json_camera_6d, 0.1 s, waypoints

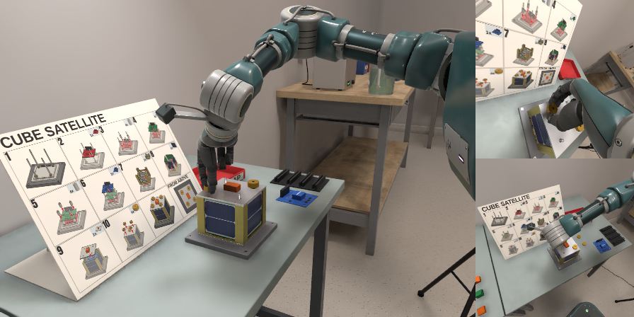R -57 53 789, 1 95 31, -25 -29 92, 18, tips 15 31 124, 24 64 125, 6 65 125, -10 40 64, -21 39 58. Base. Camera 420, -1 -95 -31
{"arm": {"position": [-0.057, 0.053, 0.789], "rotation": [-0.969, 0.083, -0.233, -0.247, -0.295, 0.923], "gripper": 0.018, "thumb": [0.015, 0.031, 0.124], "index": [0.024, 0.064, 0.125], "middle": [0.006, 0.065, 0.125], "ring": [-0.010, 0.040, 0.064], "little": [-0.021, 0.039, 0.058]}, "base": [0.000, 0.000, 0.000]}

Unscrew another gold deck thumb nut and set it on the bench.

{"arm": {"position": [-0.056, 0.053, 0.789], "rotation": [-0.969, 0.085, -0.233, -0.248, -0.293, 0.923], "gripper": 0.002, "thumb": [0.016, 0.042, 0.120], "index": [0.023, 0.058, 0.123], "middle": [0.006, 0.058, 0.123], "ring": [-0.010, 0.041, 0.064], "little": [-0.021, 0.039, 0.057]}, "base": [-0.001, 0.000, 0.000]}
